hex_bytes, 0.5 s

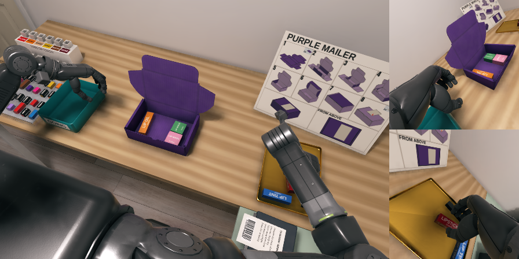R 323 698 318, 0 100 0, 99 0 -10, 36, tips 14 22 124, 21 72 125, 4 72 125, -13 72 122, -27 75 110. L -318 610 557, 26 96 -10, -75 14 -64, 36, tips 15 -21 124, 21 -72 125, 4 -72 125, -12 -73 122, -28 -75 109. Base. Camera 754, 1 83 56, 100 -2 0

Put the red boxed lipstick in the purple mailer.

7FA8029748037F57E3A0E8008008008008008008008008008008008008008008008008008008008008009F7800800800800800800800800800800800800800800800800800800
